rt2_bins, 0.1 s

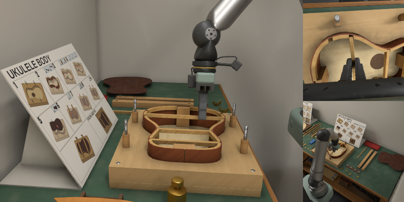R 464 163 93, 0 19 -98, 1 98 19, 7. Base. Camera 545 995 398, 7 -95 -31, -100 -8 1

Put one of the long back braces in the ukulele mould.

0 128 129 126 121 128 128 255 128 128 128
